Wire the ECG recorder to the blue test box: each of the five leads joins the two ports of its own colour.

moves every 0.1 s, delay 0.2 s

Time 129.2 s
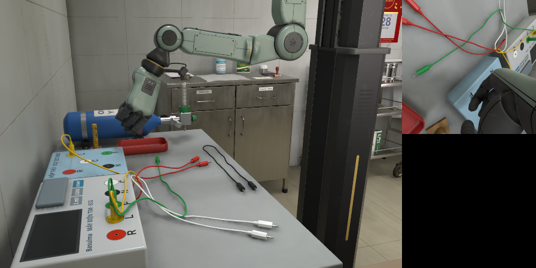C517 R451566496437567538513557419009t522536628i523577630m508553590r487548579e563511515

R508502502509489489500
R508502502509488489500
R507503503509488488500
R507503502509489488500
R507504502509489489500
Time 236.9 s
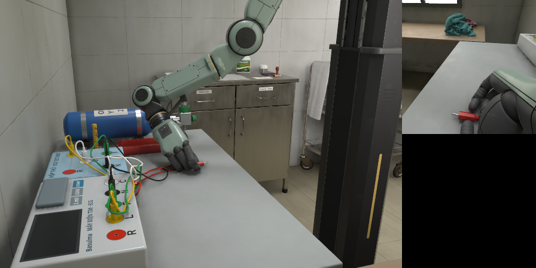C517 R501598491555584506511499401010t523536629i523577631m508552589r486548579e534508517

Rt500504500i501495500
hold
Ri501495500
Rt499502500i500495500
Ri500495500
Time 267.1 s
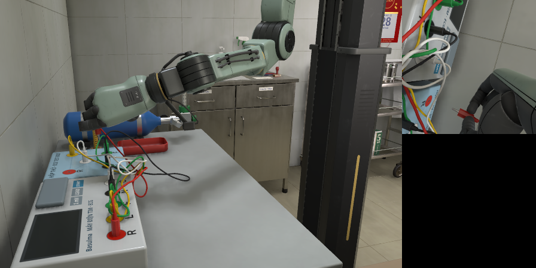C517 R438555445431542558434496425000t523543628i525568631m508554576r486552567e549509499

R472528510500500503500
R478529509
R488525506
R496516504
R499506502
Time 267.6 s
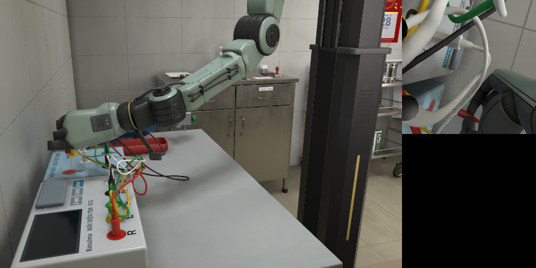C517 R423568448428537559434491425000t523543628i525568631m508554576r486552567e537505490

R500501501t502516491i503485490
Rt502512494i503488493m500501499
Rt501508497i501492496r500500499
Ri499492495
Rr500499500
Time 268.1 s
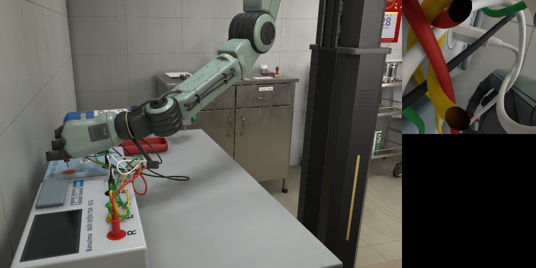C517 R422571448428538559434491425000t523543628i527568631m508554575r486552567e536504490

Rm500499501
R500501501
R500506501503500502500
R501509501505500505500
R501506500t501510495i502490495
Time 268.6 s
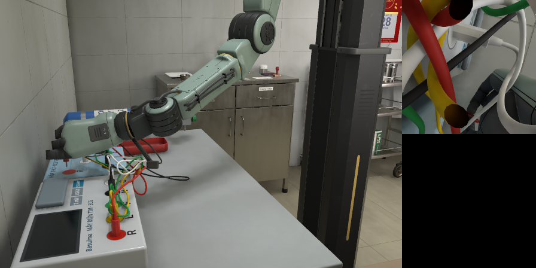C517 R422571449428537559434491425000t523543629i524568631m508554575r486551567e535504489

R501502499501500501500t501512494i502489494
Rt501511495
Rt501509496i502491496
hold
R499501501500500498500
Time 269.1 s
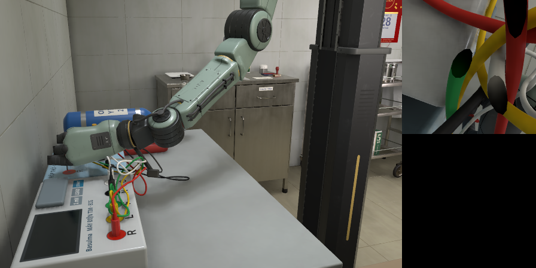C517 R423573449427531560434491425000t522543629i524568631m508554576r486551567e533503486

R499501501500500497500
R500502500499500498500
R501504500
hold
R501502500
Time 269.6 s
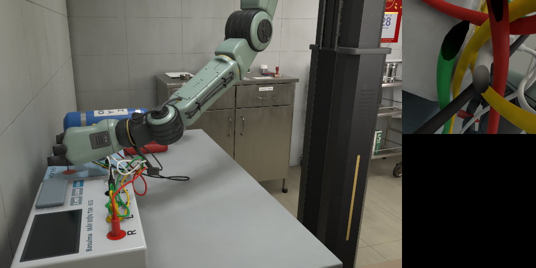C517 R423574449428534560434493425000t522543629i525568631m508554576r486551567e534503487

R502501501
hold
R501501501
Rt501511495i501489494
R500501499t501513494i502487493
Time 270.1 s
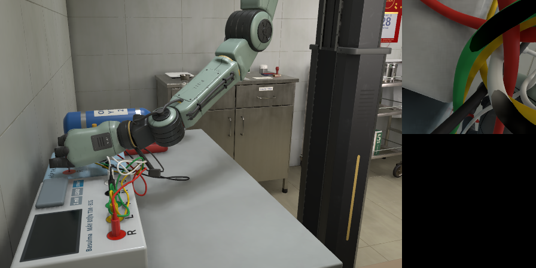C517 R423575449428534560434493425000t523543629i525568631m508554576r486551567e534503487

Rt502515492i503486491
R500500499t502514493i503486492
R501501499t501511495i500489494r500501500
Rt501513493i499487492
R501503500t502515492i501485491
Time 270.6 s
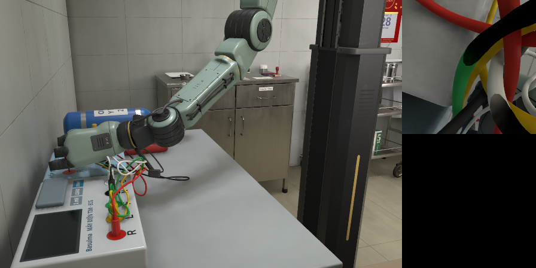C517 R423575449428534560434492425000t523543629i528568632m508554576r486551567e533503486

Rt502511495i502489494m500501499
R500501500t502510495
Rt502512494i502488493
Rt503514493i503486492m500499501
Rt504518490i504482489r500499501
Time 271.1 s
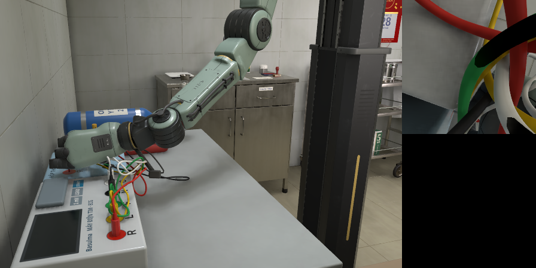C517 R423575448428534560434493425000t521543629i524568631m508555575r486552567e533502486

Rt504524485i505477484
R501501499500500499500t505526484i505476483
R500502499499500498500
R500505499497500497500
R501506500496500496500i506475483
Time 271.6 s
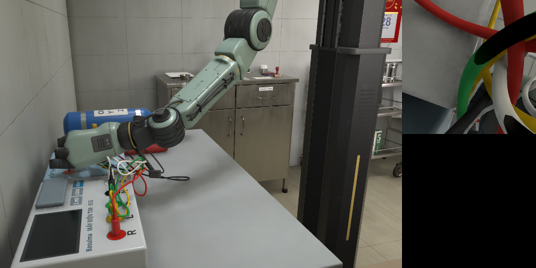C517 R423575448428535560434493425000t521544629i524568631m508554576r486551568e533503486

R501506500496500495500
R502507500496500495500
R502508500496500495500
R503509501497499496500
R503511501498500497500
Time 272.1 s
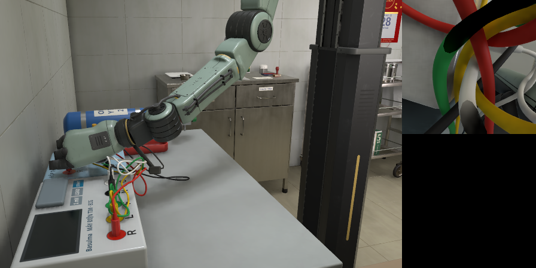C517 R423577448431544557433493426000t520544629i524568632m508554576r486551568e534504489

R503512501499500498500
R502511501
R502512501
R502514501
hold
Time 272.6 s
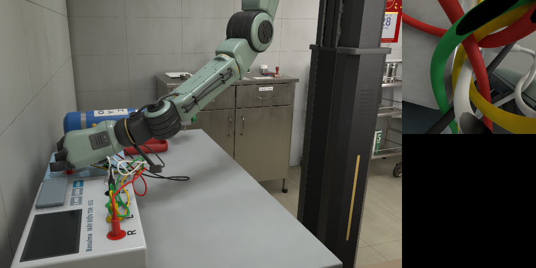C517 R424579448432547556434492426000t518544628i524569632m508554576r486551568e534503489

hold
hold
hold
R500505501t508522488i505476484m500501499r500501499
R499500500t508518490i504480487
